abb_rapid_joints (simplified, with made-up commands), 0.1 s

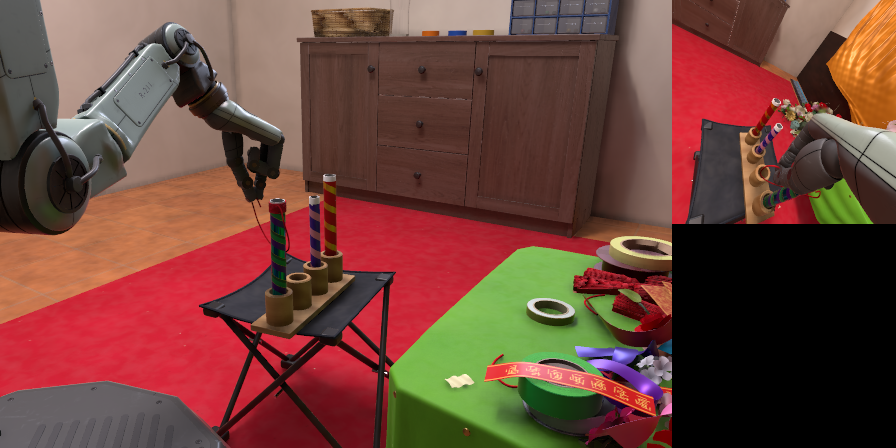R joints -68 -4 120 -29 -91 47, 315 363 526, 1 2 -100, 97 25 2, 0, tips 20 50 149, 23 63 151, 8 54 76, -13 51 67. Torso joints 328. Camera 285 -566 765, 17 93 -31, 98 -18 0
MoveAbsJ [-68.1,-4.0,120.1,-28.8,-90.8,47.2], v10, fine, tool0;
g_MoveTo 0.0;
Set_thumb [19.6,49.5,149.2];
Set_index [23.0,62.9,150.6];
Set_middle [8.1,54.1,75.5];
Set_ring [-13.5,51.3,66.9];
Set_torso [328.2];

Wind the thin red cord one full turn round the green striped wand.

MoveAbsJ [-69.3,-9.7,125.3,-28.1,-90.5,46.7], v300, fine, tool0;
Set_thumb [20.9,61.2,145.5];
Set_index [24.6,50.7,146.8];
Set_middle [8.1,54.2,75.5];
Set_ring [-13.4,51.3,66.8];
